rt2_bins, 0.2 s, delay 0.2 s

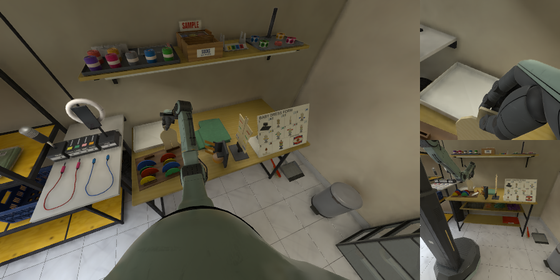R 799 151 1048, -8 38 -92, 97 24 2, 1, tips 20 47 149, 31 66 150, 8 67 149, -13 48 80. Base. Head -10 49. Camera 107 -13 1679, 64 -11 -76, -17 -99 0

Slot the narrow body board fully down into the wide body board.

0 128 128 135 128 128 128 254 128 129 127 128 127 127 128 128 128 128 128 126 128 128 128 128 128
